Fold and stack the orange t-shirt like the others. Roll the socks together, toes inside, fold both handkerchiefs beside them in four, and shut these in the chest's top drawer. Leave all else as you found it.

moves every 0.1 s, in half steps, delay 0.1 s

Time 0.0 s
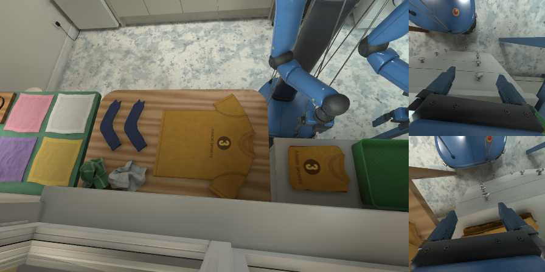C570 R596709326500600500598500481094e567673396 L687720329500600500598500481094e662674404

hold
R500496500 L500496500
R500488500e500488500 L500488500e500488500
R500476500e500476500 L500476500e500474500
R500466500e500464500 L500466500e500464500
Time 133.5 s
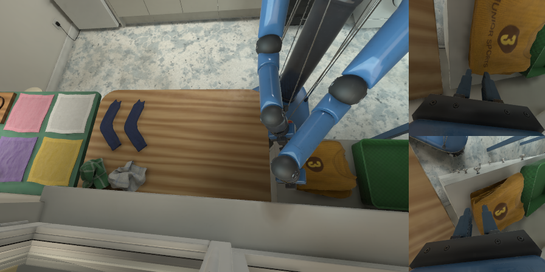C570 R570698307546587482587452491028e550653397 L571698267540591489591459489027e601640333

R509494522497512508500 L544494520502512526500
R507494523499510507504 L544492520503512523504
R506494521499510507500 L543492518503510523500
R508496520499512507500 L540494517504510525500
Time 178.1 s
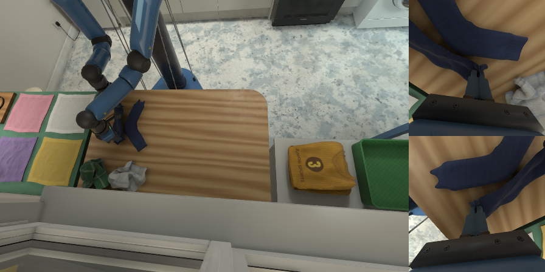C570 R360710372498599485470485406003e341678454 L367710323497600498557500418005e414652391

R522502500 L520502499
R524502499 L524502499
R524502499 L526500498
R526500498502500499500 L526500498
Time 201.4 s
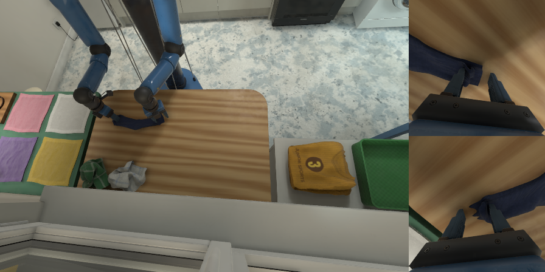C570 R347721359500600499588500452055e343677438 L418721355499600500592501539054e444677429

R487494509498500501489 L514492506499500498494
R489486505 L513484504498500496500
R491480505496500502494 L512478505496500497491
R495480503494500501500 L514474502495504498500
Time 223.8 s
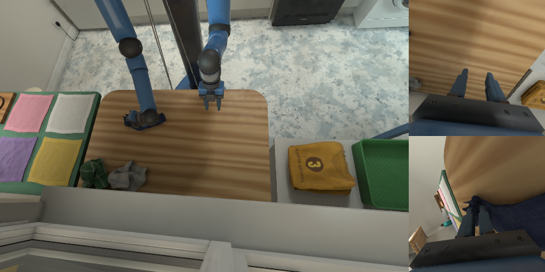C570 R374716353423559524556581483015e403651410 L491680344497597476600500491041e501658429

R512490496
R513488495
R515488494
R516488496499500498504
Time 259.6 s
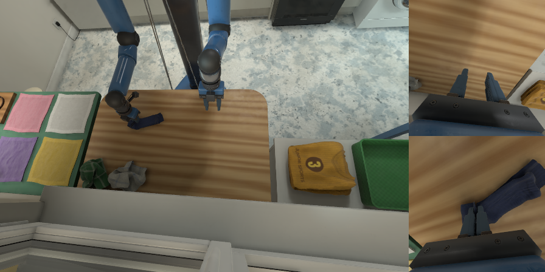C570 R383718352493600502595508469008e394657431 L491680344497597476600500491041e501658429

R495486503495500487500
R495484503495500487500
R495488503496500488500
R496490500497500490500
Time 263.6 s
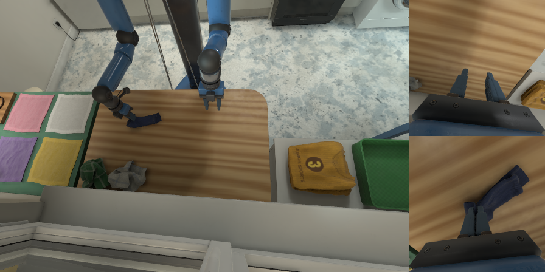C570 R381713353508600497595491469007e392657433 L491680344497597476600500491041e501658429

R504508500503500510500
R504510500504500512500
R506512499505500513500
R508514498506500515500
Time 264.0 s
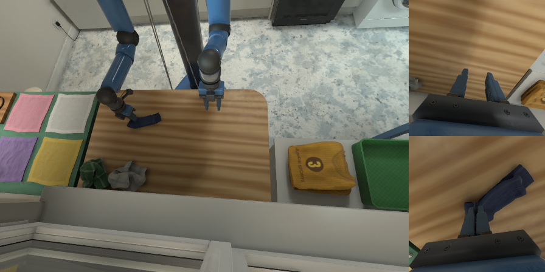C570 R382715353501600500595499469007e393657432 L491680344497597476600500491041e501658429

R506512499504500516500
R505512497504500516500
R506512499506500515500
R506510499505500513500
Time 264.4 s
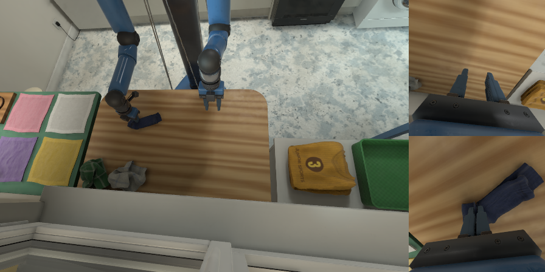C570 R383718352489599503594511469007e394657430 L491680344497597476600500491041e501658429

R504508500503500510500
R504506498501500506500
R502504499502500504500
hold
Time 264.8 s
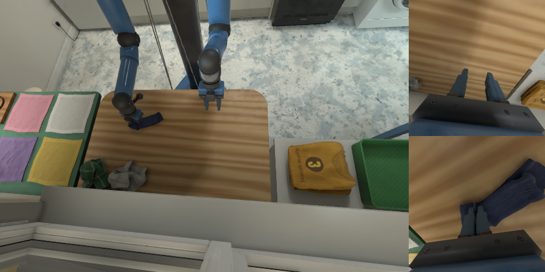C570 R384720352481598506593520469007e395657428 L491680344497597476600500491041e501658429

R500502500501500502500
hold
hold
hold
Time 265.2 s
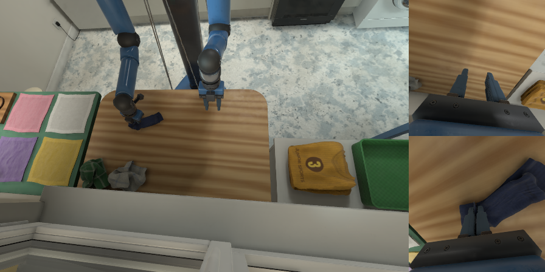C570 R384720352480598506593521469007e395657428 L491680344497597476600500491041e501658429

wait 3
R503500501499500498504
R506502499500500496508
R507502496499500494500
R507502496497500495516
R506502499497500495500
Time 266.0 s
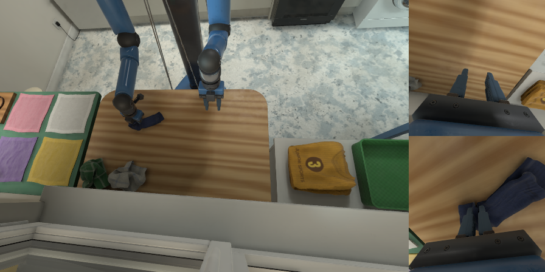C570 R386720351483598506593518469015e395657428 L491680344497597476600500491041e501658429

R508502498499500494509
R508504498499500494500
R506504499497500495508
R508504498497500495500
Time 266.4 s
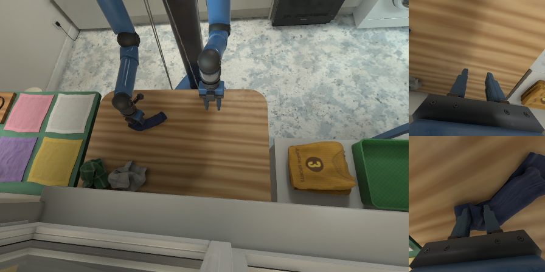C570 R387720351487599504594514469032e395657428 L491680344497597476600500491041e501658429

R506504499500500496500
R504504498
hold
hold
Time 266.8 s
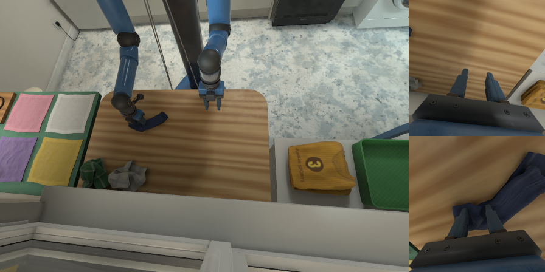C570 R388720351490599503594511469040e395657428 L491680344497597476600500491041e501658429

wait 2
R501502502499500498500
R501498502
R498494501499500498500
R498490501500500496500
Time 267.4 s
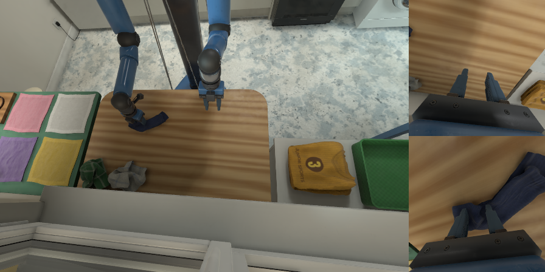C570 R388720351491600503594510469040e395657429 L491680344497597476600500491041e501658429

R498486501499500494500
R498482501496500493500
R498482501496500493500
R498482501499500494500
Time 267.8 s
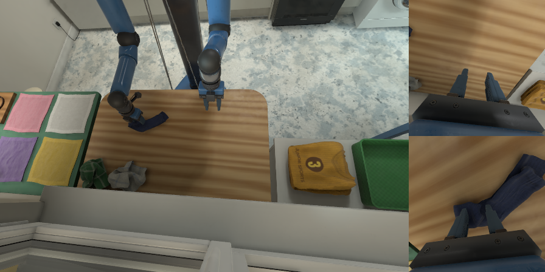C570 R388717351495600501595505469040e394657430 L491680344497597476600500491041e501658429

R498484501499500494500
R500486500
R500492500499500498500
R500494500499500498500
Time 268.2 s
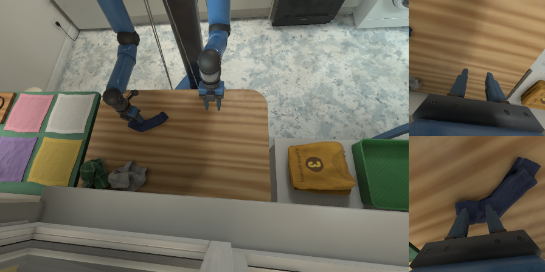C570 R388714351499600500595501469040e394657431 L491680344497597476600500491041e501658429

hold
hold
hold
R494498501 L485506501
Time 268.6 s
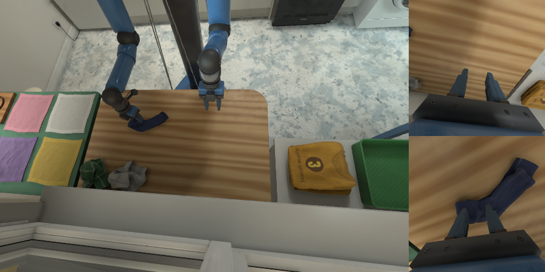C570 R388713351500600500595500469040e394657431 L491680344497597476600500491041e501658429

R489496501 L469512505503498501500
R486492503500498500500 L456514507504494500500
R484492504500496500500 L449518506506492499500
R481490503500494500500 L439522509509490500500
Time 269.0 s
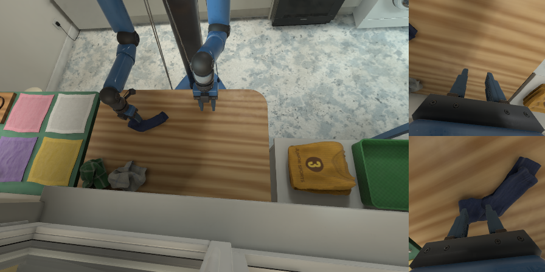C570 R385712351500600500595500470040e393657431 L483683345498598478600500494041e501658429

R477488503500492500503 L431524511510488502500
R477488503500492500500 L424526510510488502500
R475488504500494500500 L422528511512490501503
R475488504500494500500 L421528512512490501500
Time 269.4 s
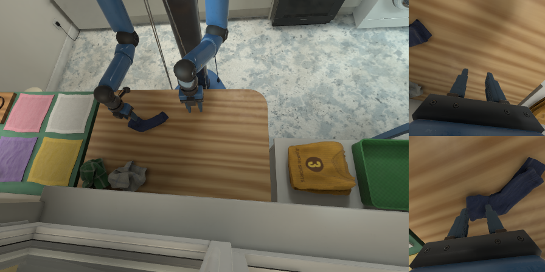C570 R380710352500600500597500475043e393657431 L468688347500599486600500502041e498657426

R475488504500494500500 L419528513510488502500
R473488505500494500500 L418528511510488502500
R473486505500494500500 L420530510510488502500
R472488503500492500500 L422532511510488502500
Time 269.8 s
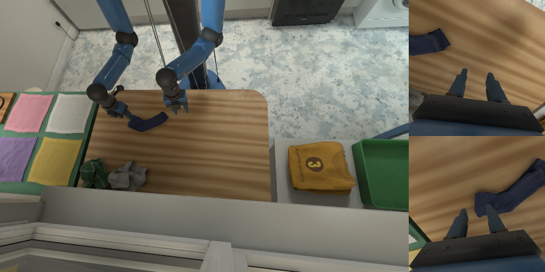C570 R375707353500600500598500479043e392657431 L450695350501600494599500511044e492656420

R470488502500492500500 L423534512510488502500
R468488503501490502500 L424536510508488503500
R466490504501486502500 L426538509504486503500
R468492503500484500500 L431538511501484502500
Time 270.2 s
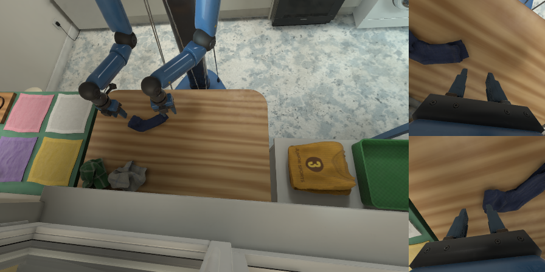C570 R368704354500600500599500487043e391657430 L433703352501600500598499521044e485654414

R468492503500486500500 L436538511498484501500
R471492504500486500500 L443536507498486501500
R472494503500488500500 L452532507500488500500
R479496502500492500500 L462526506501492502500
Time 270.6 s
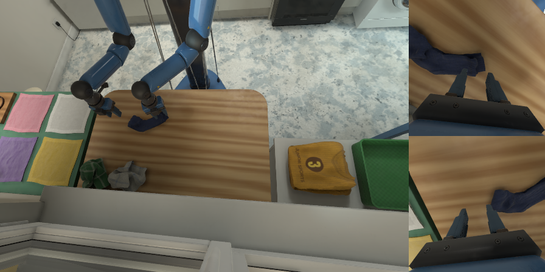C570 R361703355500600500600500498043e389657429 L420711354501600500595499532044e477651411

R483496502 L470520502499496503500
R489498501501498502500 L483512502
hold
hold
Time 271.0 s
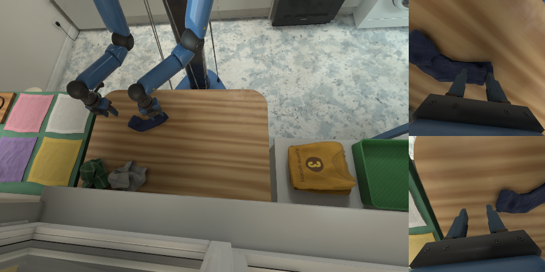C570 R358702355500600500600500501043e388656428 L414715355500600500594500535044e473649409

hold
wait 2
L502500499
hold
hold
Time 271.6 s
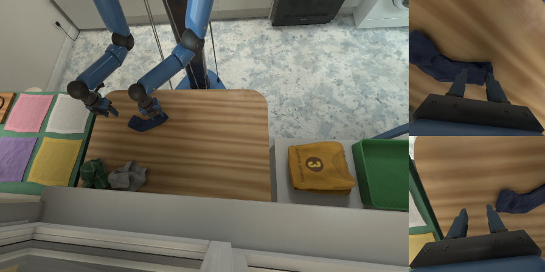C570 R358702355500600500600500501043e388656428 L415715355500600500594500535044e473649409

hold
L499502498
L498504496500498500500
L496508493
L495512491500498500500
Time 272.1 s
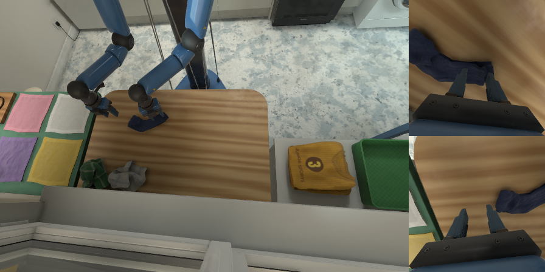C570 R358702355500600500600500501043e388656428 L414716355500600500594500535044e473649408

L495516487500496500500
L494518485500496500500
L495516491
L499512498500498500500
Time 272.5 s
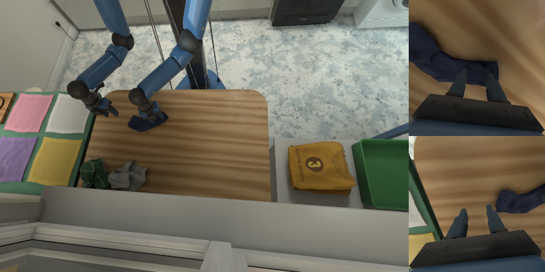C570 R358702355500600500600500501043e388656428 L413719352500600500593500538044e471647406

L500510500
L500508500
L500508500
hold
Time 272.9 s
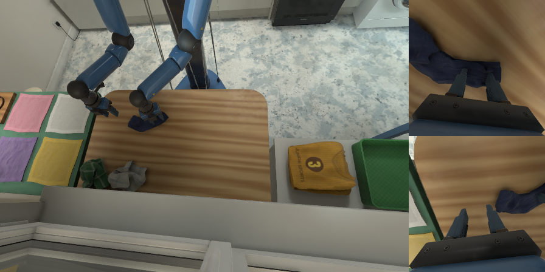C570 R358702355500600500600500501043e388656428 L413721352500600500592500539044e470647405

hold
hold
L500508500500500500493
hold
hold
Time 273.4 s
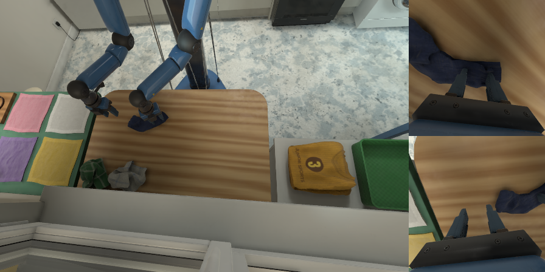C570 R358702355500600500600500501043e388656428 L413721351501600500592499539044e470646405

L501508502500500500504
L501508502500500500506
L503508501501500502490
L503508501501500502492
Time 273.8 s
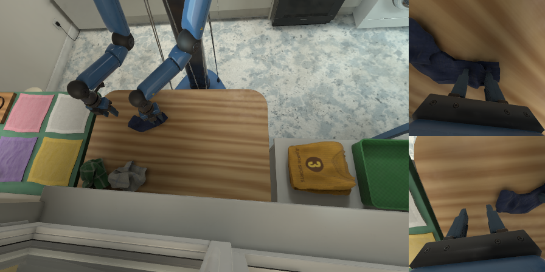C570 R358702355500600500600500501043e388656428 L413721351501600500592500539037e470646405

hold
hold
hold
L502508504500500500493
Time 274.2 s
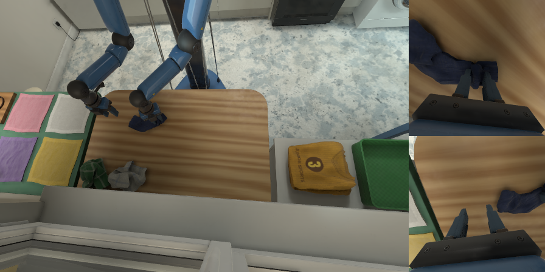C570 R358702355500600500600500501043e388656428 L413721351500600500592500539029e470647405

hold
hold
hold
hold
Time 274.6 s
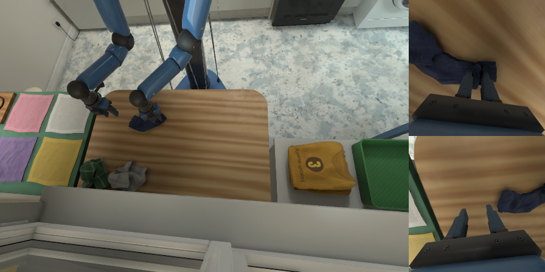C570 R358702355500600500600500501043e388656428 L413721351500600500592500539023e470647405

hold
L501508502502500499492
hold
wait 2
L503508501500500500493
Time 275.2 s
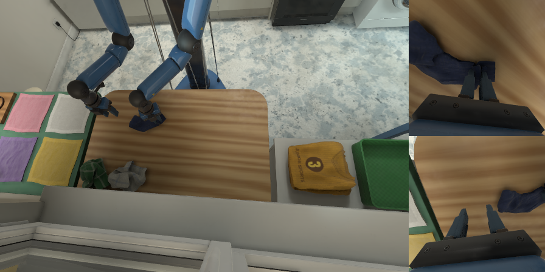C570 R358702355500600500600500501043e388656428 L413721351500600500592500539016e470646405

hold
L504508503
hold
L504508503500502500495
L502508504500502500495
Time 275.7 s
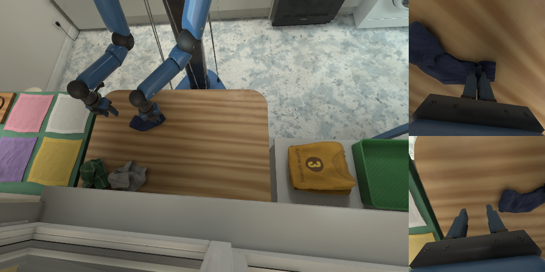C570 R358702355500600500600500501043e388656428 L413721351500600500592500539010e470647405

hold
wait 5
L501504502
L501498502499500503500
L496490502497500504500
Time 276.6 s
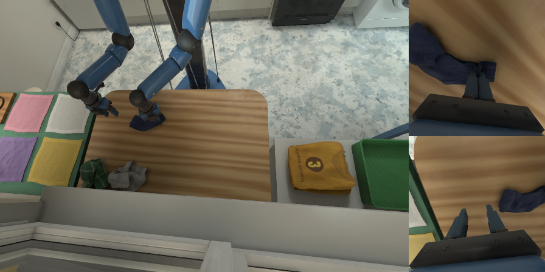C570 R358702355500600500600500501043e388656428 L413721351500600499592500538007e470647405

L493480499494500505500
L492468497493500508500
L490462498491500509500
L490464498491500509500
